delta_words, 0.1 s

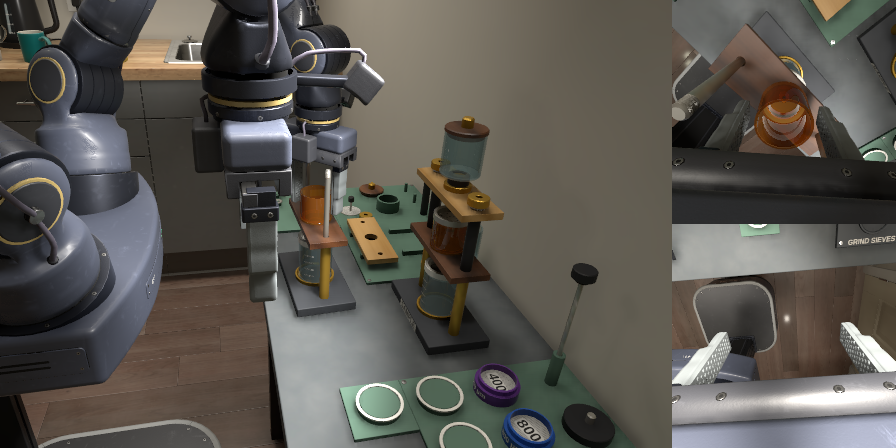R -61 231 385, 0 100 0, 22 0 -97, 110. L -17 347 728, 0 100 0, 84 0 -54, 66. Base. Camera 503, 2 47 88, 100 -4 0

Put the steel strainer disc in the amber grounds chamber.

R right 0 tipaway 0 L up 18 tipaway 0 B500500500
